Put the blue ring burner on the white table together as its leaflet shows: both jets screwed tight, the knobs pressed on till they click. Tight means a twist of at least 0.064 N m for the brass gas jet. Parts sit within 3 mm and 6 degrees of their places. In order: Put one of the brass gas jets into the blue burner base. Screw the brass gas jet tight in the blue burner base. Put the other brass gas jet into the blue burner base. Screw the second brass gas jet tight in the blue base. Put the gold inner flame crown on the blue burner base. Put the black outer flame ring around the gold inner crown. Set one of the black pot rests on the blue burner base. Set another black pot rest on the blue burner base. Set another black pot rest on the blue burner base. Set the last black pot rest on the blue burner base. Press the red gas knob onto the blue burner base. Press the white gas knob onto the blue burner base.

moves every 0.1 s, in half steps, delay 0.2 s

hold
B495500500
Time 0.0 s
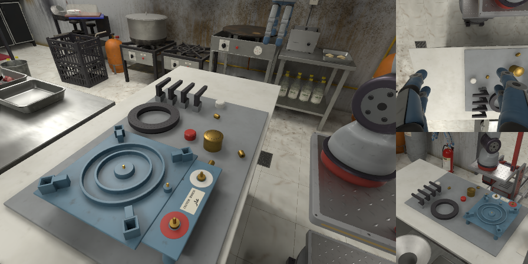C536 R564536429501600500458500409126t518426647i518574647m482574647r482426647e608444351

B486500500
B477500500
B478500500
hold
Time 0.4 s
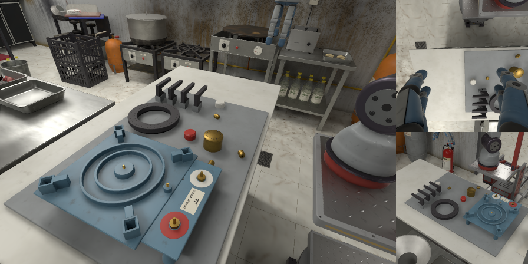C536 R567536427501600500458500409126t518426647i518574647m482574647r482426647e610444350

hold
hold
hold
hold
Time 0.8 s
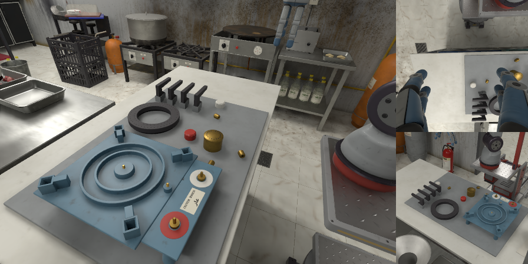C536 R571536426501600500458500409126t518426647i518574647m482574647r482426647e615444347

hold
R491508495500516500500t500501500i500499500m500499500r500501500
R481516489500534500500t500504500i500496500m500496500r500504500
R468528482500554500500t500508500i500492500m500492500r500508500
R461534479500568500500t500510500i500490500m500490500r500510500
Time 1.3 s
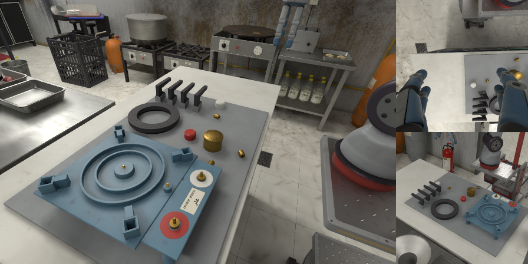C536 R571537425501600500455500411126t518426647i518573647m482573647r482426647e615444348

R453540476500576500500t500510500i500490500m500490500r500510500
R451540477499580502500t500508500i500490500m500490500r500510500
R450540479499580502500t500506500i500489500m500489500r500511500
R451540482499580502500t500505500i500489500m500489500r500511500
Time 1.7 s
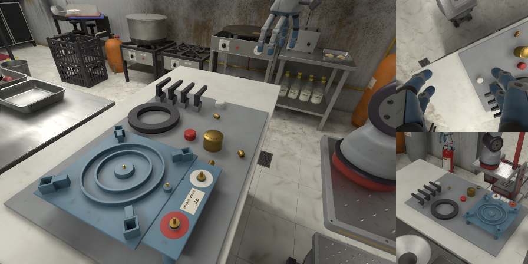C536 R563543421501600500421501439109t518437647i518563647m482563647r482437647e613444350

R449540481497580501500t500506500i500489500m500489500r500511500
R449540483497582501500t500507500i500489500m500489500r500511500
R448540485500582500500t500508500i500489500m500489500r500511500
R449540487500580500500t500508500i500489500m500489500r500511500
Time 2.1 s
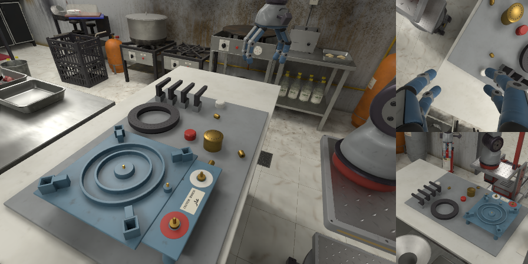C536 R553551417501600500400501490089t518445647i518550647m482550647r482450647e608445354

R450540490500580500500t500508500i500489500m500489500r500511500
R452540491499580502500t500508500i500488500m500488500r500512500
R452540491499580502500t500509500i500488500m500488500r500512500
R453540493499582502500t500509500i500488500m500488500r500512500
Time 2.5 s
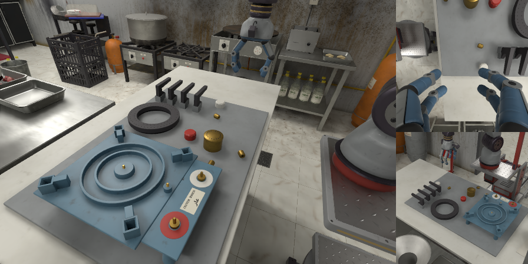C536 R543560414501600499411501545067t518455647i518537647m482537647r482463647e600446360

R453540495500582500500t500510500i500494500m500494500r500506500
R456540497500580500500t500511500i500494500m500494500r500506500
R457540495500580500500t500511500
R459540495500580500500t500505499i500498499m500498499r500502499
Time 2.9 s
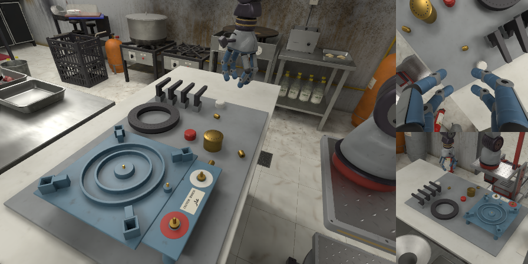C536 R533568413500600499450501586043t518466647i518524647m482524647r482476647e592449365

R461540496500580500500t500507498i500489497m500489497r500511497
R465540497500582500500t500502500i500499500m500499500r500501500
R465540496500582500500t500501500i500499500m500499500r500501500
R465540496500578500500t500507498i500492497m500492497r500508497
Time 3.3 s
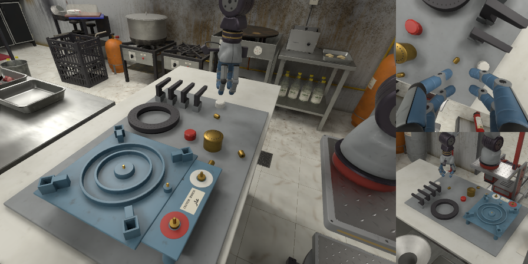C536 R525576412500600499503501600028t518476646i518520646m482520646r482480646e583452369

R472538496500568500500t500502500i500502500m500502500r500498500
R478536496502556501500i500503501m500503501r500497501
R486538497502536501500
R494538500499518502500
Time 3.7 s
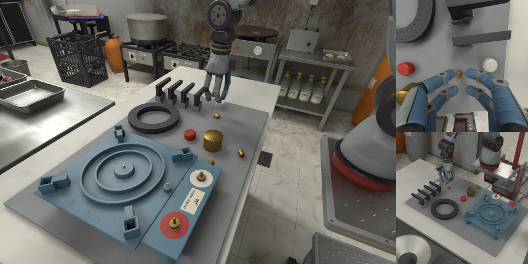C536 R518584411501600499554500584017t518481645i518514644m482514644r482486644e574456373

R498526499
hold
hold
hold
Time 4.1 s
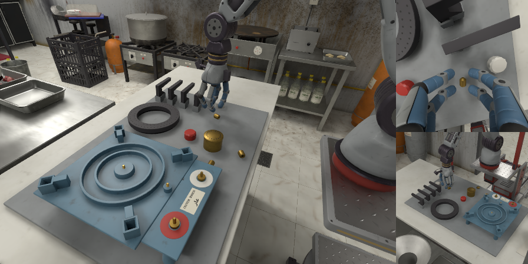C536 R516591410500600499568500573024t518479646i518520647m482520647r482480647e570459375

hold
R504518501
R506534502t500501500i500498500m500498500r500502500
R503542503501500498500t500504500i500495500m500495500r500505500
R499532502
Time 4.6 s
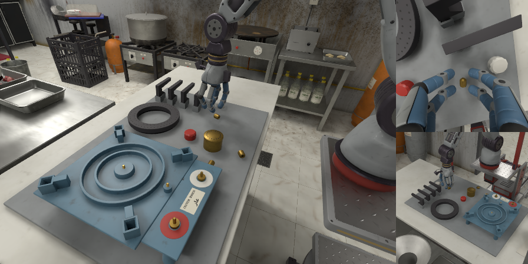C536 R516592410500600500568501574024t518479646i518520647m482520647r482480647e569460375

R500520500t500504500i500495500m500495500r500505500
Rt500504500i500495500m500495500r500505500
R500500500t500504500i500495500m500495500r500505500
Rt500504501i500495500m500500499r500500499
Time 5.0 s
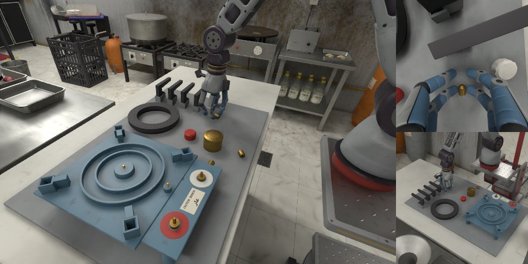C536 R517599411501600500568500574016t518483646i518515647m482516647r482485647e566463378

Rt500504500i500495500m500500499r500500499
Rt500505500i500495500
Rt500505500i500495500
Rt500505500i500496500
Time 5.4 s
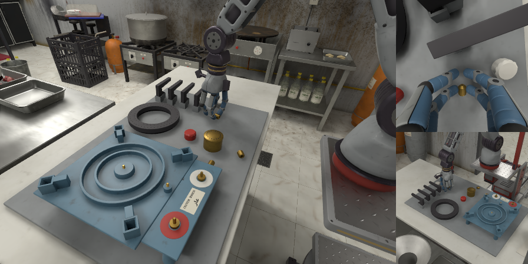C536 R517599411501600500568500574006t518488647i518510647m482515647r482485647e566462378

Rt500503500i500499500
Rt500503498i500494497m500494498r500506498
Rt500506496i500489494m500489496r500511496
Rt500502498i500495497m500495498r500505498
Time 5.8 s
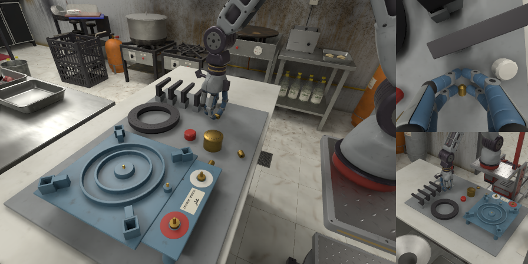C536 R517599411500600500568500574000t518493647i518507647m482515647r482485647e566463378

hold
R498486499
R497462497500496500500
R489448485500484500500
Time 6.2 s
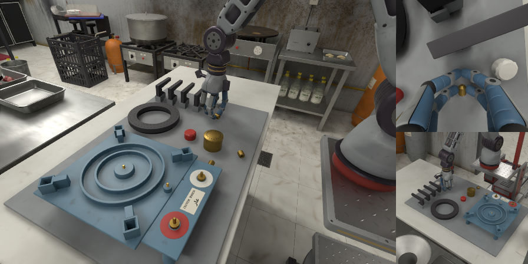C536 R517599411500600500568500574000t518493646i518505646m482514646r482486646e566463378

R477454470500464500500
R464468453500444500500t500502499
R455478438500428500500
R449484430500418500500
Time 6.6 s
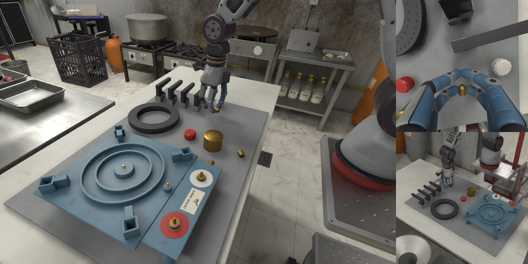C536 R514591408500600500559500581000t518493646i518505646m482514646r482486646e569459374

R448486427500416500500
R451486426499416502500
R453486425499416504500
R454484423495418513500
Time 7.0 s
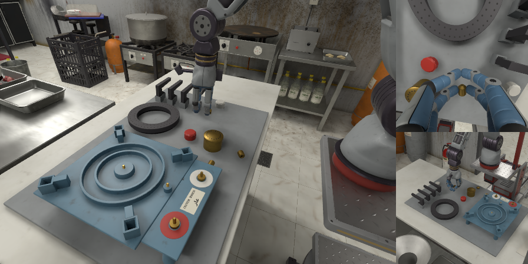C536 R505587394500600501508499600000t518492646i518505646m482514646r482486646e567458366

R453480420489420524500
R455478426481430533500
R460480436473444539500
R465480446466456541500
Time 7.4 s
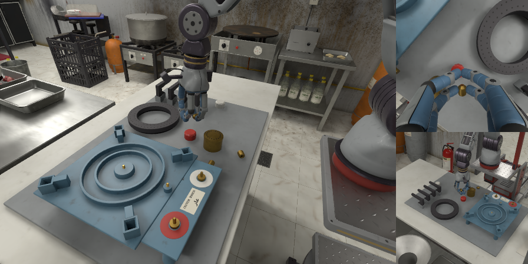C536 R495584378493600496452500588000t518492646i518505646m482514646r482486646e567457360

R466482453459464542500
R464482454452470544500t500502499
R461484456445470544500
R457484454439468543500
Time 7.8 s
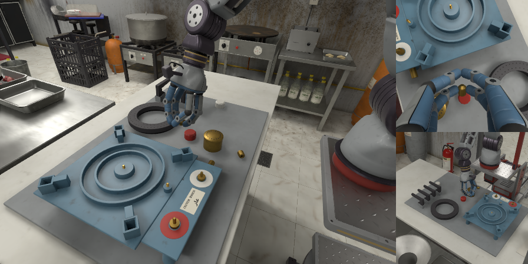C536 R487580365473591469425501566000t518492646i518505646m482514646r482486646e568457362

R458488459438470539500
R464494465445474533500
R475508476460482521500
R485526488476490512500
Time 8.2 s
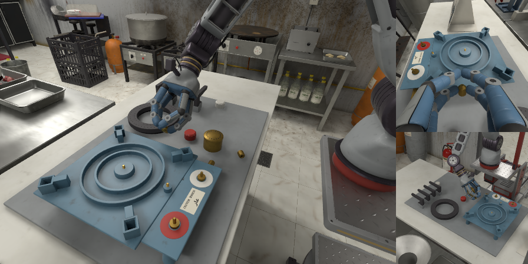C536 R479576354463562431412501548000t518492646i518505646m482514646r482486646e558465371

R493526495
R498514499495500502500
hold
hold
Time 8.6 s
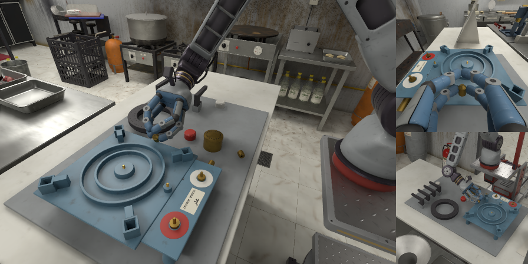C536 R475579350464543417408500539000t518492646i518505646m482514646r482486646e548475377

hold
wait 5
R501506498
R504512495
R505514493
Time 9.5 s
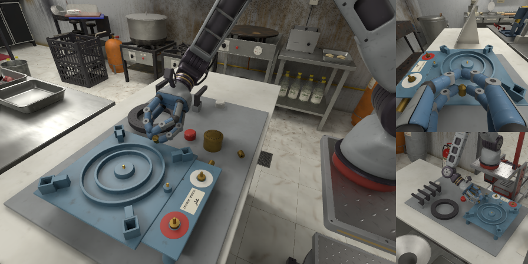C536 R476579350464542417408500540000t518492646i518505646m482514646r482486646e548475378

R504512495
R501510498
R500508500
R501504503
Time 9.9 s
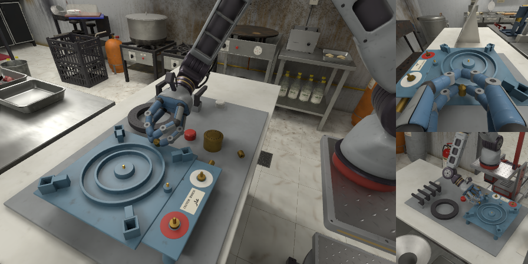C536 R476581349464542417408500540000t518492646i518505646m482514646r482486646e547476378

R502504505
R504504508
R504506508
hold
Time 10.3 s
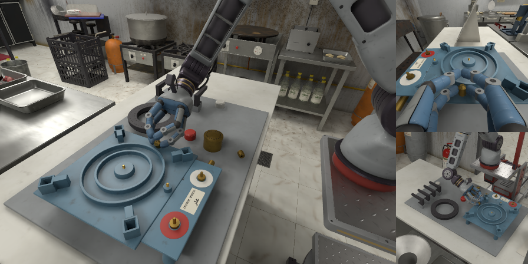C536 R477582349464542417408500540000t518492646i518505646m482514646r482486646e546477378

R501502503
hold
hold
hold
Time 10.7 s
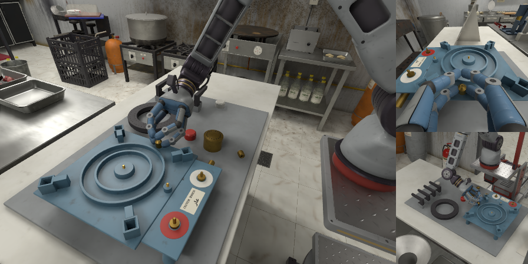C536 R477583350464542417408500540000t518492646i518505646m482514646r482486646e546478379

hold
R500498500503500499500t500499499i500500499m500498499r500502499
R501496503515500493500t500492500i500509500m500502500r500498500
R501494503532500484500t500487501i500515501m500506501r500494501
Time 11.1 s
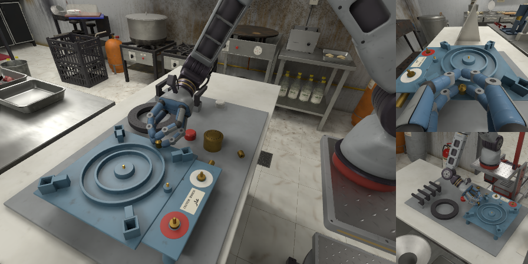C536 R477583350464542417408500540000t518492646i518505646m482514646r482486646e546478379

R503494503552498475500t500488501i500515501m500507500r500493500
R503496503568498468500
R503498503577500467500m500503500r500497500
R502504501577500467500
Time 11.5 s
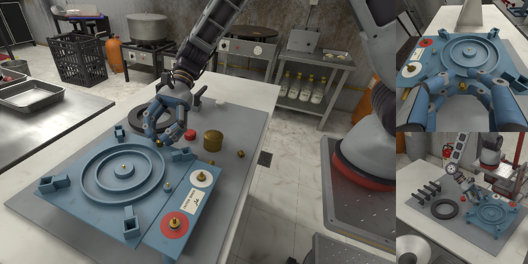C536 R478583352471567431408501539023t518480646i518519646m482520646r482480646e551471373

R501508498572500467500
R498512499569500468500
R496512499559502475500
R499510497543502482500
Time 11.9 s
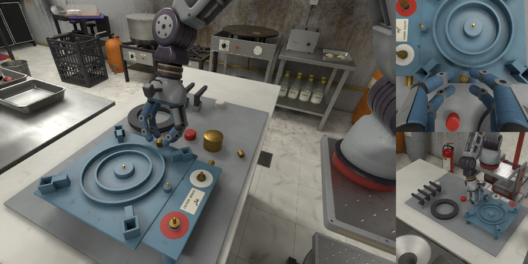C536 R479585353490596474408501539027t518478646i518521646m482522646r482478646e556463358

R501506498525500490500
hold
hold
R500502500501500498500
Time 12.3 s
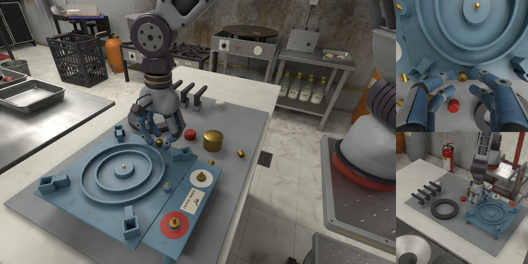C536 R478586354499600500408500539027t518478646i518521646m482522646r482478646e553465349

hold
R500500500
hold
hold
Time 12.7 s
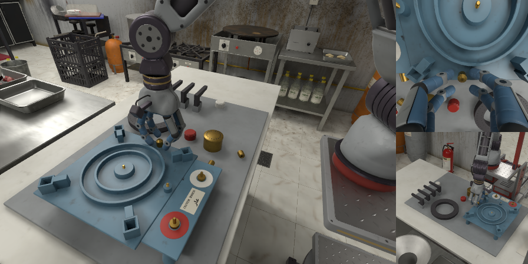C536 R478586354500600500408500539027t518478646i518521646m482522646r482478646e553465349

hold
R504500508t500502500i500498500m500497500r500502500
R505500515t500506500i500494500m500494500r500506500
Rt500509500i500491500m500491500r500509500
R500500504t500501499i500498499m500498499r500502499
Rt500505498i500492497m500492497r500508497
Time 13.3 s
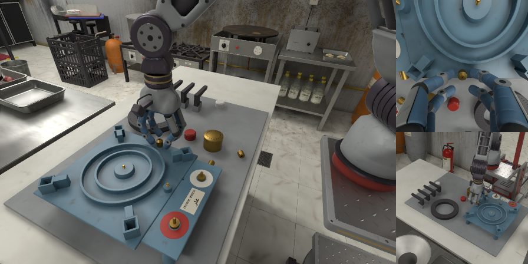C536 R479586355500600500408500539023t518480646i518520646m482520647r482480646e553465349

Rt500499500i500501500m500498500r500502500
Rt500498501i500502501m500497501
Rm500499502r500501502
Rt500503499i500496499m500497499r500503499
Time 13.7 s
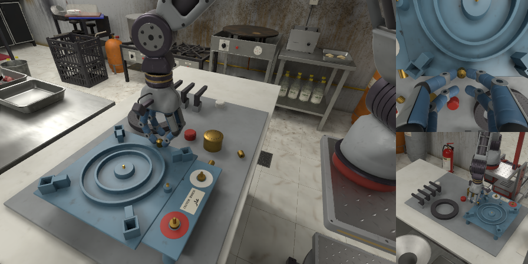C536 R479586356500600500408500539014t518485646i518515645m482512645r482487645e553465350

Rt500509497i500488496m500491496r500509496
Rt500501500i500499500m500499500r500501500
Rt500500501i500499499m500499500r500500501
Rt500504499i500493498m500496499r500504499
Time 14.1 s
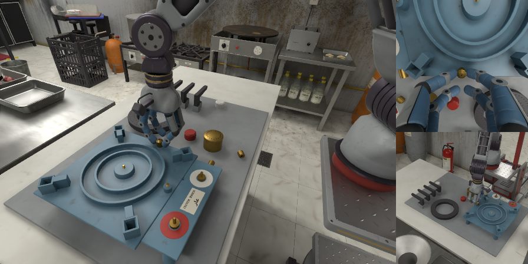C536 R479586356500600500408500539013t518485646i518514646m482509645r482490645e553465350

Rt500509496i500486494m500488494r500512494
R500484500t500511495i500485494m500487494r500513493
R498464499500498500500t500511495i500485494m500488495r500512495
R492456493500486500500
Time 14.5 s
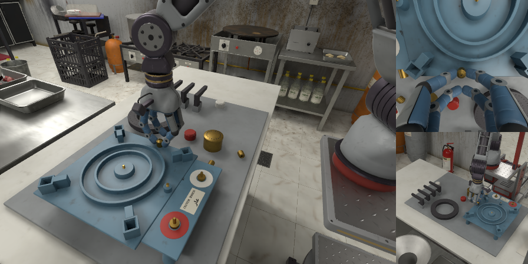C536 R479586356500600500408500539012t518485646i518513646m482506644r482493644e553465350

R484466485500472500500
R474480473500452500500
R464488465500436500500
R457494456500426500500
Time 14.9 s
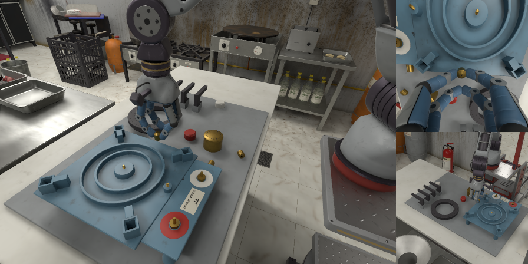C536 R477579355500600500405500530011t518486646i518513645m482505644r482494645e555463349

R455494455500424500500
R456494452500422500500
R455494453499422502500
R459496450499424502500
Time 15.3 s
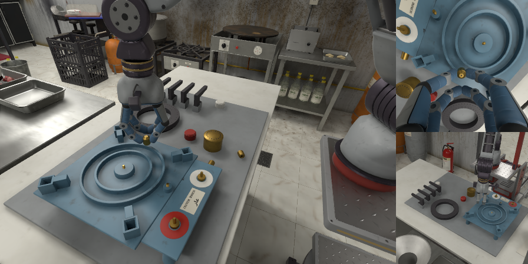C536 R470577346500600500402501482011t518486646i518513645m482505644r482494645e551466345

R461496451499426502500
R466498455500436500500
R472500466500448500500
R482512478500466500500
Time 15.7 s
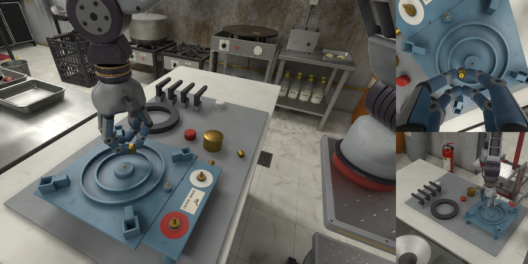C536 R461576336500600500425500434011t518486646i518513645m482505644r482494645e546471341

R492524488499482502500
R498524495
R501512498500498500500
R500502500
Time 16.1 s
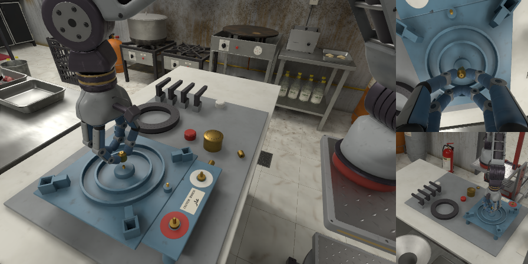C536 R457578331500600500445500417011t518486646i518513645m482505644r482494645e542474338

hold
hold
hold
R499502502
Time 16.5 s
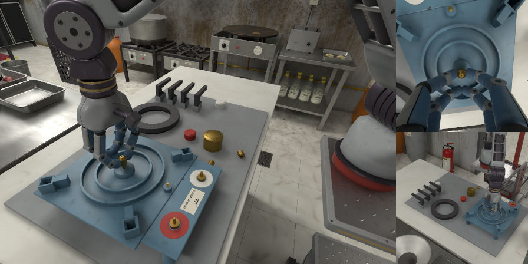C536 R457580331500600500446500416011t518486646i518513645m482505644r482494645e541475338

R497506501
R497510501
R500512500
R500510500
R500508500
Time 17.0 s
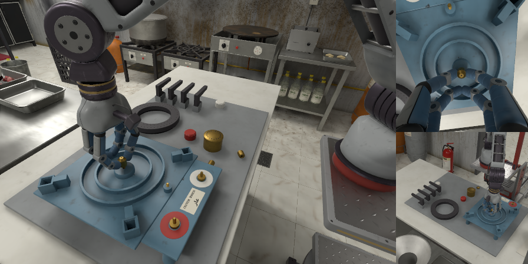C536 R457581331500600500445500416011t518486646i518513645m482505644r482494645e541476338

R500506500
R500506500
hold
R500500500
hold
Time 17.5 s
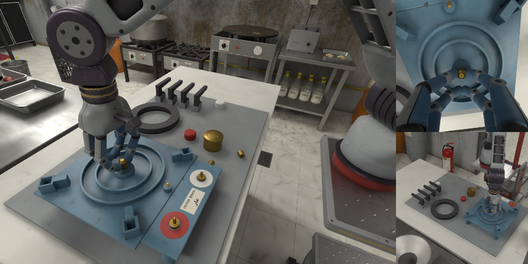C536 R457583331500600500445500416011t518486645i518513645m482505644r482494645e540476338

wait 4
R504500506500548500500
R510500512498594499500
R515500512498618499500
R516500508500620500500
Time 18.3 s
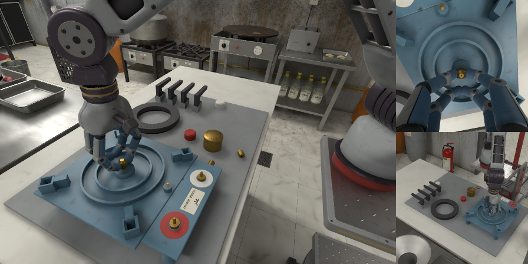C536 R457583332500600500429500429011t518486646i518513646m482505644r482494645e540476338

R518500504501620498500
R519500501501620498500
R518502496500620500500
R515500493500622500500
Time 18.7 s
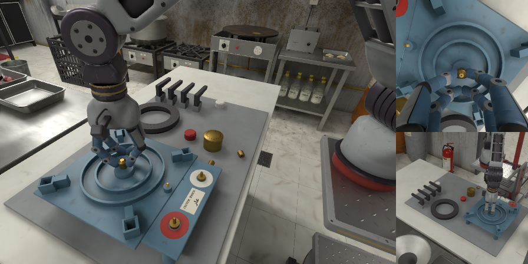C536 R461583333500600500400500505011t518486646i518513646m482505644r482494645e543474339

R514500490498622499500
R511502487498620499500
R510502485500620500500
R506500483501620498500
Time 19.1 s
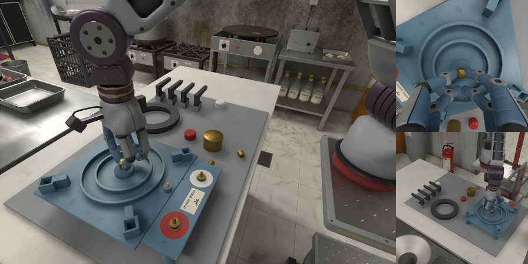C536 R464583332500600500438500578011t518486646i518513645m482505644r482494645e545472339

R501500481499622497500
R496500482499622497500
R494502483500622500500
R491502484500620500500
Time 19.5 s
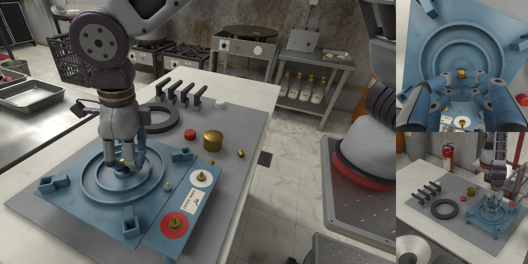C536 R465583328500600500517500599011t518486646i518513645m482505644r482494645e546471337

R488502487500620500500
R485502490498612499500
R489500494498574499500
R494500498500532500500
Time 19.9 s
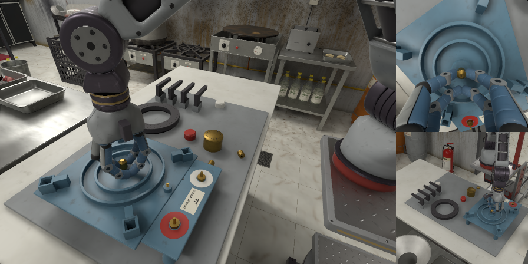C536 R463583325500600500585500553011t518486646i518513645m482505644r482494645e545472335

hold
hold
hold
R507502505500452500500t500505498i500493497m500494497r500506497
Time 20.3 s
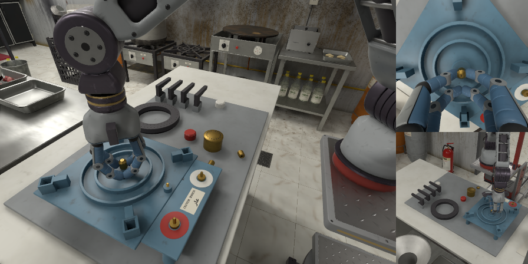C536 R462583324500600500595500532011t518486646i518513646m482505644r482494645e544473335

R512502509500406500500t500499500i500499500m500499500r500501500
R513502511500382500500i500501500m500501500r500499500
R511502515500382500500t500499500
R509502516500380500500t500499500i500501500m500501500r500499500
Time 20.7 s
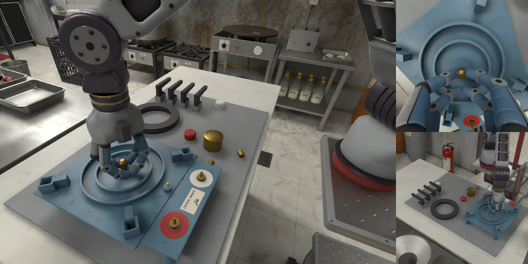C536 R464583325500600500574500567013t518485646i518514646m482506645r482493645e544472335

R504500517500380500500t500499500m500501500
R502500518500380500500t500498500i500502500m500502500r500498500
R497500518499380502500
R493500519499380502500t500500499
